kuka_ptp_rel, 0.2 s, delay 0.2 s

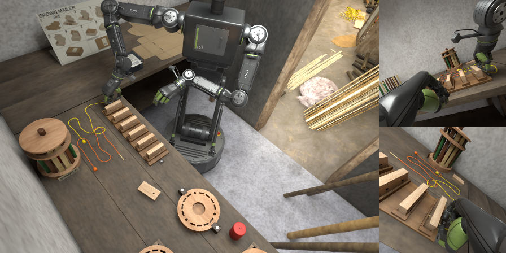R joints 46 92 -80 123 29 -53 95, 369 -444 35, 3 6 -100, 83 -56 -1, 6, tips 18 32 106, 18 62 107, 6 43 74, -10 41 64, -22 40 58. L joints 43 1 -98 107 152 73 -86, 337 -218 72, 39 -48 -78, -77 29 -56, 0, tips 16 -41 124, 24 -50 125, 6 -50 125, -10 -41 60, -22 -40 55. Torso joints 456. Base. Camera 1202 59 1001, -63 -6 -77, -20 97 9

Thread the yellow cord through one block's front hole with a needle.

R: PTP_REL {A1 0.08, A2 0.34, A3 0.22, A4 0.00, A5 0.45, A6 -0.31, A7 -0.85}
R: GRIP(6.1)
R: SET_ring({ring_x 0.0, ring_y -1.2, ring_z 0.1})
